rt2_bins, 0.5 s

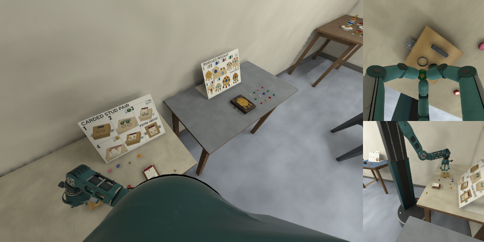R 277 417 69, -1 0 -100, 47 -88 0, 15, tips 0 -18 136, 13 7 136, -12 7 136. Base. Camera 103 -11 852, 58 -10 -81, -17 -99 0

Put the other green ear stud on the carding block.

0 128 129 125 127 128 128 255 128 128 128 128 128 129 126 129 129 128 128 128
